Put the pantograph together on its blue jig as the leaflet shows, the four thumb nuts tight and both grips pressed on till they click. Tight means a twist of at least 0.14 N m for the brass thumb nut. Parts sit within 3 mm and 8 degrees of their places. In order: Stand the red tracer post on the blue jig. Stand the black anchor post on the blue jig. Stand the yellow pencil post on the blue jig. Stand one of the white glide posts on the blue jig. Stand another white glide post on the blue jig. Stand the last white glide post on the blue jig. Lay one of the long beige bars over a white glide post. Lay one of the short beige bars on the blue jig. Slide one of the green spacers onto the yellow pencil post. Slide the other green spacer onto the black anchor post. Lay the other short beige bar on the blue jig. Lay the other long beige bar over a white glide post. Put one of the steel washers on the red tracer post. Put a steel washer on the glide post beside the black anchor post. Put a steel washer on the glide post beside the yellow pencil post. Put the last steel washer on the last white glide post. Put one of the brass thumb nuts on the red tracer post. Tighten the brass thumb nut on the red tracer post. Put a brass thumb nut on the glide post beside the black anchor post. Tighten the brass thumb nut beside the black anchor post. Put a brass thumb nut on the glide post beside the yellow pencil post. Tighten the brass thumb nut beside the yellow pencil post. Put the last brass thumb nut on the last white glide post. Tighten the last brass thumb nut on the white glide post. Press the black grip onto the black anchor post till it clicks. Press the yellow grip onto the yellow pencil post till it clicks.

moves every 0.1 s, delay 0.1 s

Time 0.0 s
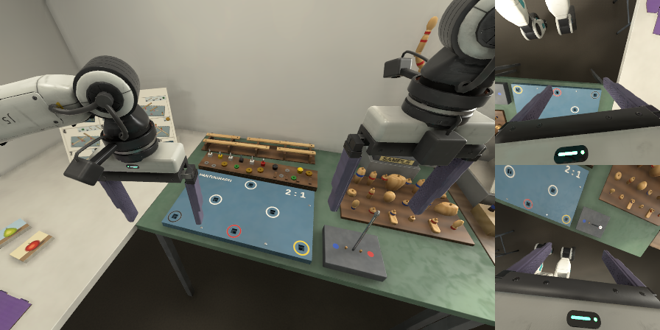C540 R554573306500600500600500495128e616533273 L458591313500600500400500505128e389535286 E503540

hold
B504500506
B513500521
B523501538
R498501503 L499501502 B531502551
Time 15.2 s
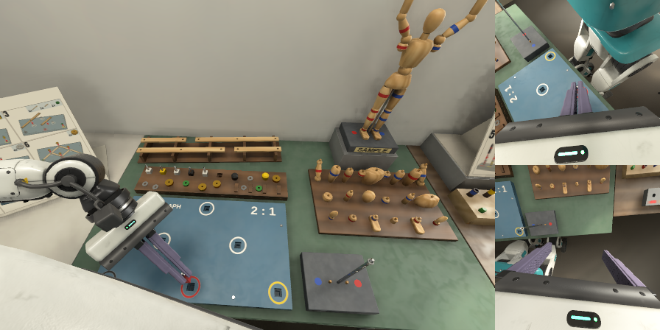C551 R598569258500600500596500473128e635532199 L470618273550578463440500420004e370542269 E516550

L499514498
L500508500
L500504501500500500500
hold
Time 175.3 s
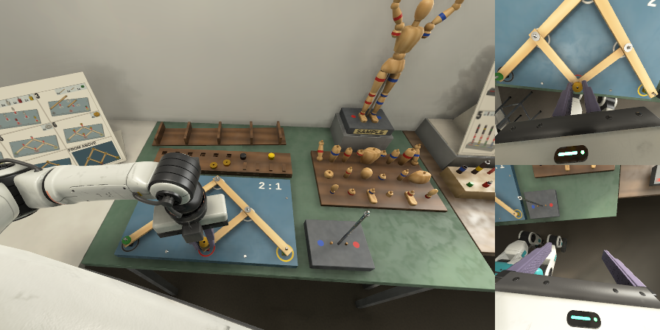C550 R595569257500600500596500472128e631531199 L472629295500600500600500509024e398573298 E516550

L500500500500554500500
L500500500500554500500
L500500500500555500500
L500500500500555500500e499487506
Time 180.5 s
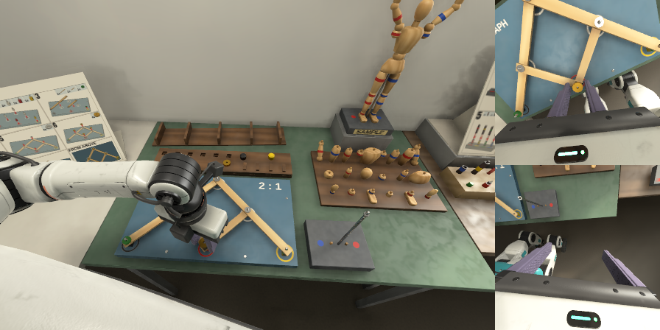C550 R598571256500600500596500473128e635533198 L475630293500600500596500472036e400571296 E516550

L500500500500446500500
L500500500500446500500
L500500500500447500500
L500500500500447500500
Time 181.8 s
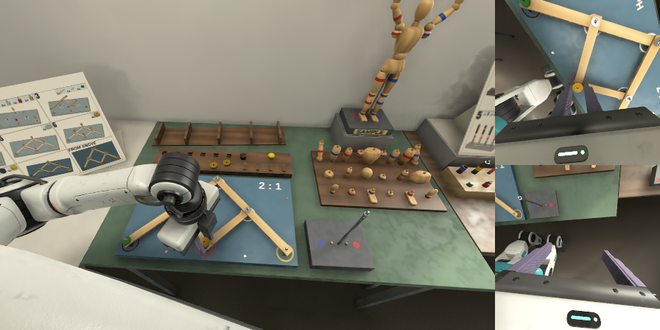C550 R595569257500600500596500472128e631531199 L472629295500600500543500590024e399579294 E516550

hold
L500500500500504500500
L500501500500524500500
L500501500500544500500
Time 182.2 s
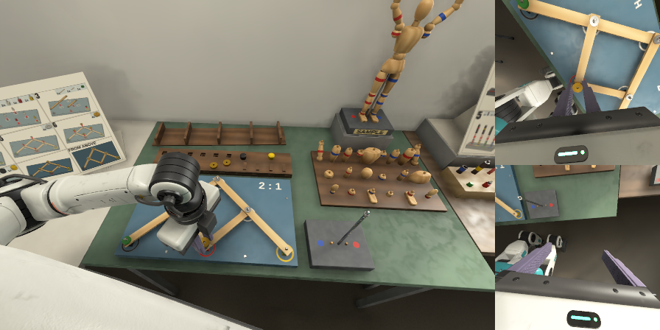C550 R595569257500600500596500472128e631531199 L472629295500600500550500587024e399579294 E516550

L500501500500552500500
L500500500500554500500
L500501500500555500500e497486508
L500501500500555500500
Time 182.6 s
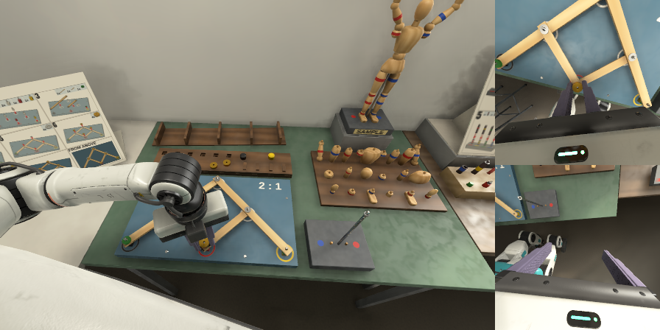C550 R595569257500600500596500472128e631531199 L472629296499600500599501515024e398573298 E516550

L500500500500554500500
L500500500499554500500
L500501500499554500500
L500501499500554500500
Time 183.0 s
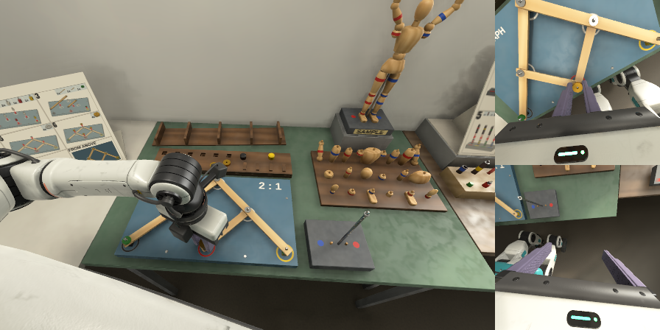C550 R595569257500600500596500472128e631532198 L472629296499600500584501445024e398569300 E516550

L500500499500555500500
L500500500499555500500
L500501500499554500500
L500501500499554500500
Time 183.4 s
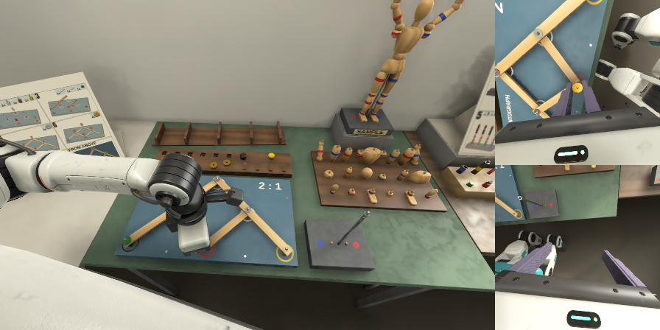C550 R595569257500600500596500472128e631532198 L472629296500600500515500401024e397565302 E516550

L500500500500555500500e499489505
L500500500500555500500
L500501500500554500500
L500501500500554500500
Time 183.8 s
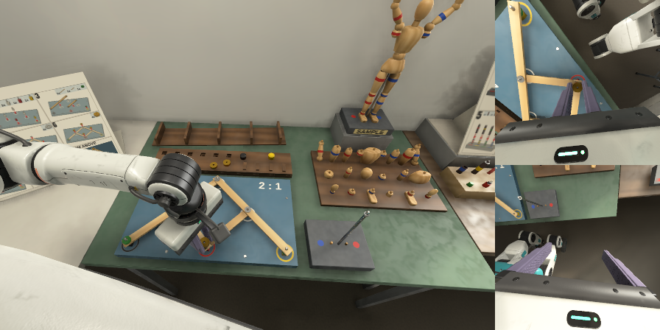C550 R595569257500600500596500472128e631531199 L472629295500600500437500422024e397561304 E516550

L500500500500554501500
L500500500500555501500
L500501500500555500500
L500501500500554500500e501490504
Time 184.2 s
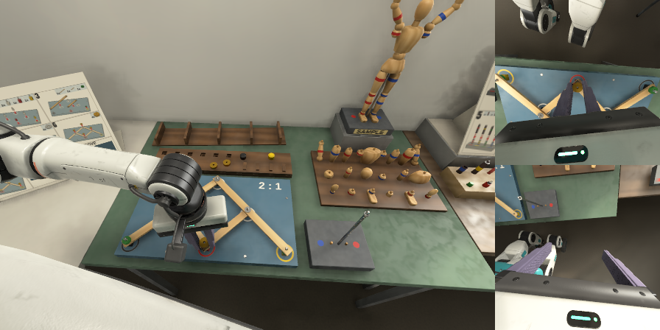C550 R595569257500600500596500472128e631531199 L472629295500600500400500495024e398558305 E516550

L500500500500554500500
L500500500500555501500
L500501500500555501500
L500501500500554500500
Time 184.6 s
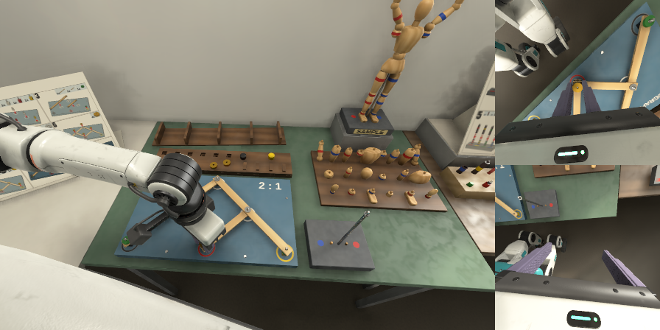C550 R595569257500600500596500472128e631531199 L472629295500600500429500571024e398554307 E516550

L500500500500554500500
L500500500500551500500
L500500500500532500500
hold
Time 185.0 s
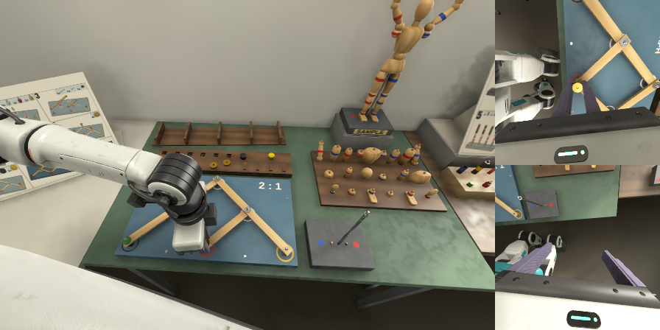C550 R595569257500600500596500472128e631531199 L472629295500600500498500600024e399551308 E516550

hold
hold
L500500500500500500514
L500500500500500500512
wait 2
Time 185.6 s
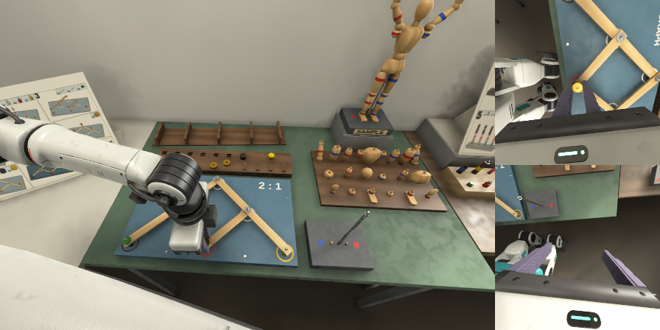C550 R595569257500600500596500472128e631531199 L472629295500600500501500600024e399550308 E516550

hold
hold
L500500500500488500500
L500500500500466500500e500503499
L500501500500450500500
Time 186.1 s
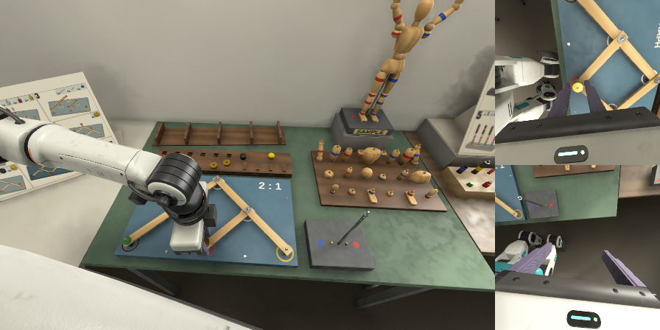C550 R595569257500600500596500472128e631531199 L472629295500600500494500600036e399551308 E516550

L500501500500446500500
L500500500500446500500
L500500501500446500500
L500500500500445500500
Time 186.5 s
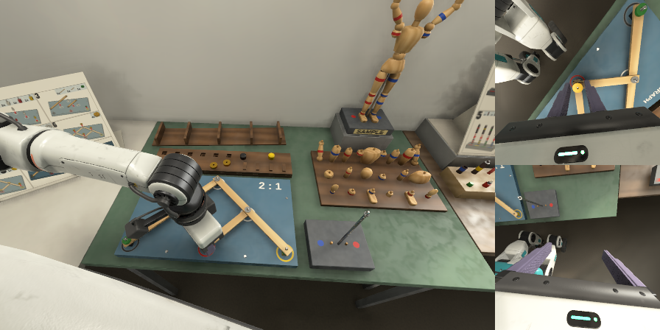C550 R595569257500600500596500472128e631531199 L472629295500600500418500558036e398555307 E516550

L500500500500445500500e499505498
L500500500500446500500
L500500500500446500500
L500500500500446500500
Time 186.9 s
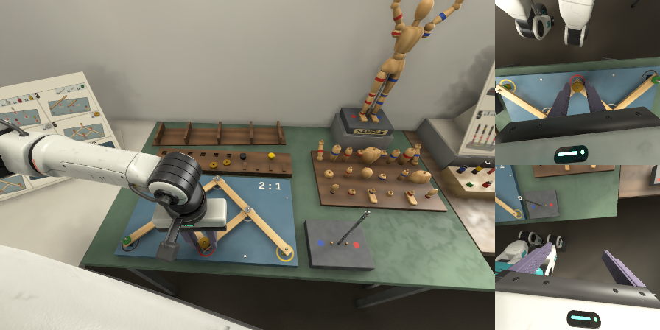C550 R595569257500600500596500472128e631531199 L472629296500600500401500488036e398557306 E516550

L500500500501446500500
L500500500501446500500
L501500500500446500500
L500500500500446500500
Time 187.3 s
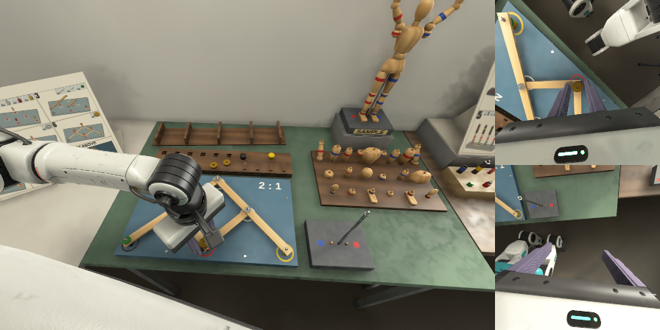C550 R595569257500600500596500472128e631531199 L472629295500600500451500413036e397562304 E516550

L500500500500445500500
L500500500500445500500
L500500500501446500500e498507496
L500500500501446500500
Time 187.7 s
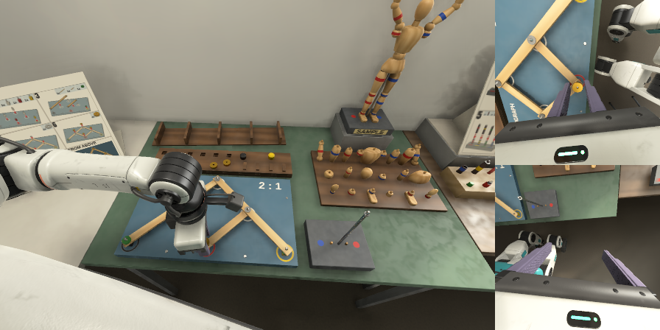C550 R595569257500600500596500472128e631531199 L472629295500600499522500402036e397565302 E516550

L500500500500446500500
L500501500500446500500
L500500500500446500500
L500500500501446500500
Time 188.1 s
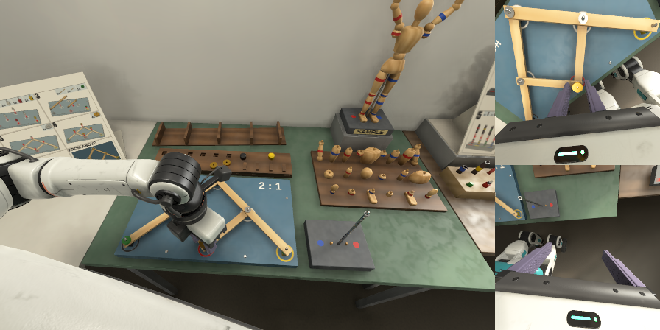C550 R595569257500600500596500472128e631532199 L472629295500600500587500450036e397569300 E516550

L500500500501446500500e501509495
L500500500500446500500
L500500500500445500500
L500500500500445500500
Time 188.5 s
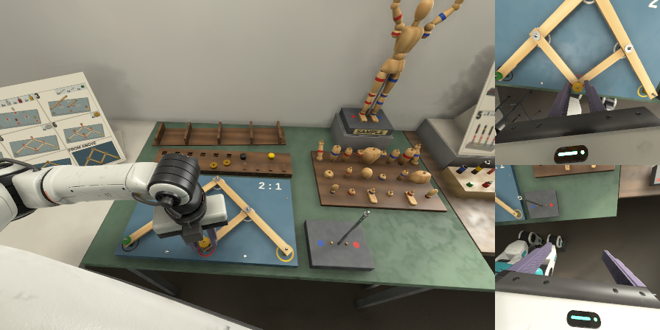C550 R595569257500600500596500472128e631532199 L472629295500600500595500531036e398574297 E516550

L500500500500446500500
L500500500500459500500
L500501500500480501500
hold
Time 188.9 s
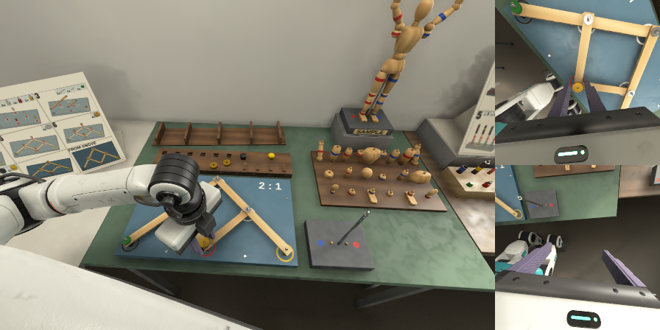C550 R595569257500600500596500472128e631531199 L472629296500600500548500588036e399579294 E516550

hold
L500500500500501500464
hold
hold
